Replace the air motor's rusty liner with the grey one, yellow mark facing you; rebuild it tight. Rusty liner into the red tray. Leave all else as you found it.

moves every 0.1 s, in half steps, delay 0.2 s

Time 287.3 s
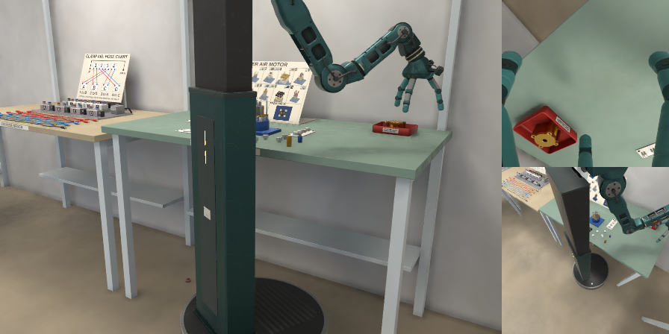C515 R638542610500600500401500516148t500415653i573542652m427542652e565519605

R461488372500532500500
R457488373498534501500
R456490375499536503500
R455488378498534501500
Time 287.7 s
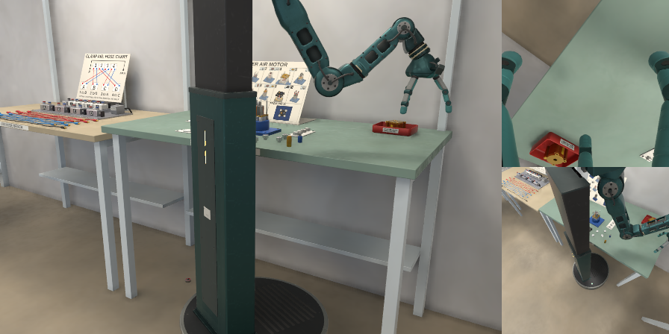C515 R631540584501600501407500538148t500416653i573542653m427542652e561521595

R456490386498532501500
R461490401498528501500
R472492429498522501500
R483494455498514501500
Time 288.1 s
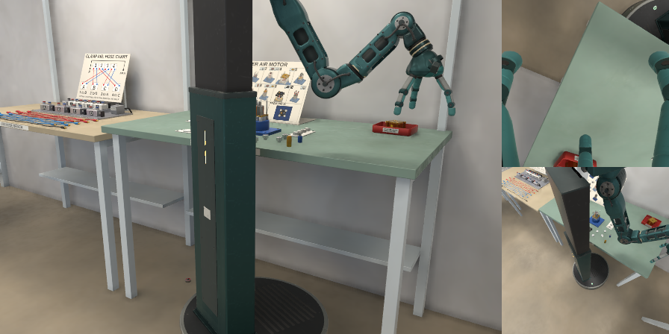C515 R621538556500600501421500561148t500416653i573542653m427542652e559521585

R493498479
hold
hold
hold
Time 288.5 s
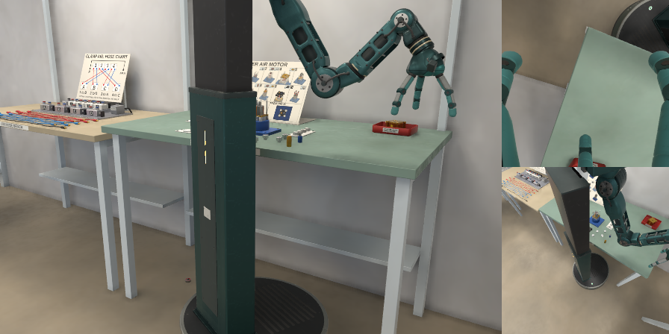C515 R618537548500600500426500568148t500416653i573542653m427542652e558521581

hold
hold
B494500500
B484500499
R496500499 B472500497
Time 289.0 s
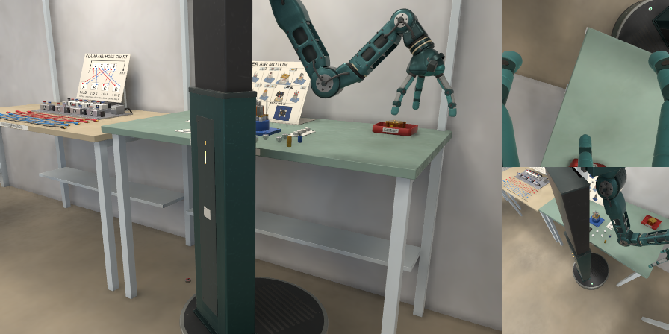C515 R618537548500600500426500567148t500416653i573542653m427542652e558521581

B460500495
B450500494
B442500494
B436501494
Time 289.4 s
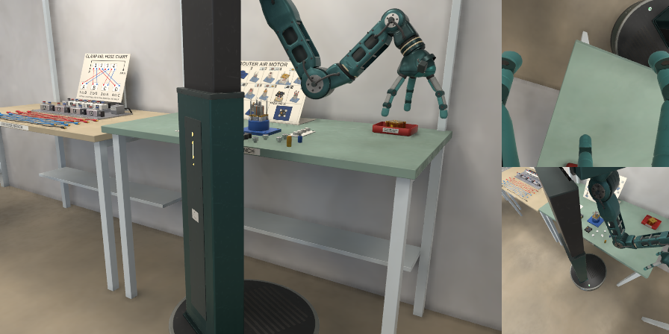C515 R607537541500600500426500568148t500416653i573542653m427542652e550521576

B432501494
B430501495
B430500496
B432500496
